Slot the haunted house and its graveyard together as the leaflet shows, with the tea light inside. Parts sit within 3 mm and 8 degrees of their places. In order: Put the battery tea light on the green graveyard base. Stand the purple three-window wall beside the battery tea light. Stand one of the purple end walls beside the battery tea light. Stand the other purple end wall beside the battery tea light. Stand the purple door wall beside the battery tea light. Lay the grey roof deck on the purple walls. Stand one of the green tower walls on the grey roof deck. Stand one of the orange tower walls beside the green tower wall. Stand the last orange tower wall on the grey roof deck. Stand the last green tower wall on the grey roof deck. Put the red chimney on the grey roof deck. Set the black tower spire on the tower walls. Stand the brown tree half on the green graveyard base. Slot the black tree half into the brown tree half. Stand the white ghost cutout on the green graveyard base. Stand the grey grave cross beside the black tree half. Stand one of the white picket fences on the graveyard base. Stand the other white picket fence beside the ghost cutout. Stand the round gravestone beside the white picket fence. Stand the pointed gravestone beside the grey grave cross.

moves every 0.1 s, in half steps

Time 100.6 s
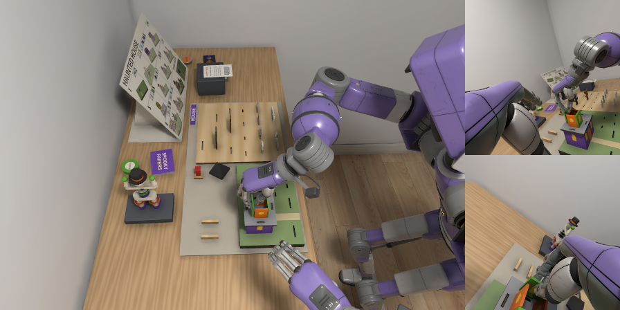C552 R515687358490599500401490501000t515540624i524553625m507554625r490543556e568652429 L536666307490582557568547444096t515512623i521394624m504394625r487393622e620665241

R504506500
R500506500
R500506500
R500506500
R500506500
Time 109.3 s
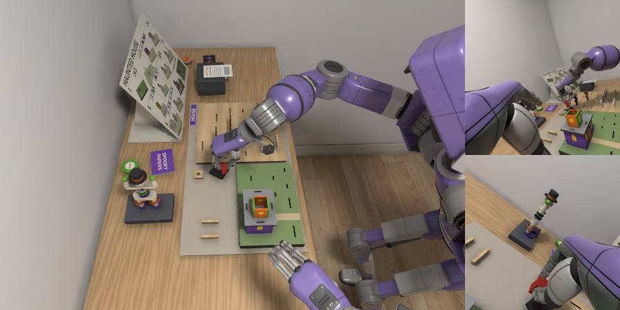C552 R497694391494600500400494497003t515534624i516559626m507545564r490542557e574659448 L536666307490582557568547444096t515512623i521394624m504394625r487393622e620666241

R589474440
R586478434
R574488430
R553498435
R531506444
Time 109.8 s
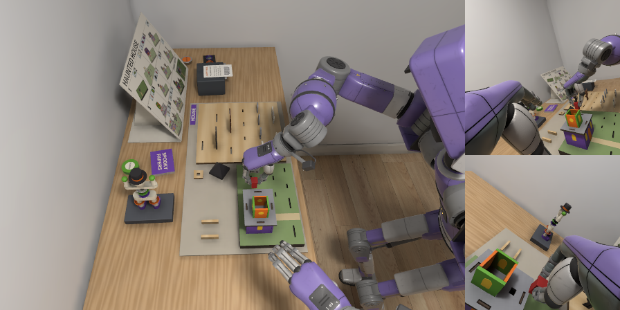C552 R517689374494600500400494497003t515534624i516559626m507545562r490543556e573655445 L536666307490582557568547444096t515512623i521394624m504394625r487393622e620665241

R515506463
R506504485
hold
hold
hold
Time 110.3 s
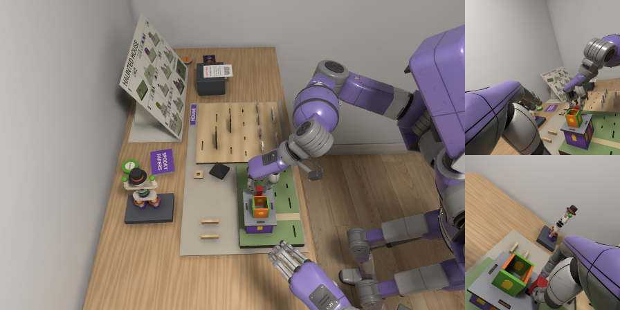C552 R519690370495600500400495497003t515534624i516559626m507545562r490543556e572655441 L536666307490582557568547444096t515512623i521394624m504394625r487393622e620665241

R499502497500502500500
R500506496501506503500
R500508496500506504500e498496495
R501508498501504503500
R500506500
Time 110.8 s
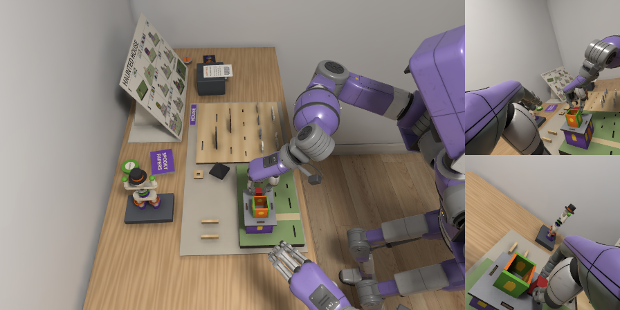C552 R519692369493600500400493500003t515534624i516559626m507545562r490543556e571655441 L536666307490582557568547444096t515512623i521394624m504394625r487393622e620666241

R501506498
R500506500
R500506500
R500506500
R500506500
